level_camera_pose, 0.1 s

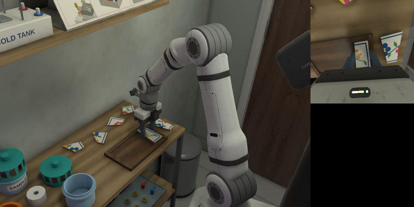R 5 797 983, 0 100 0, 65 0 76, 44. Camera 1643, 3 56 83, 100 -5 0
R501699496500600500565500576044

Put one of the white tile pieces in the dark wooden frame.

R501700496500600500565500576059
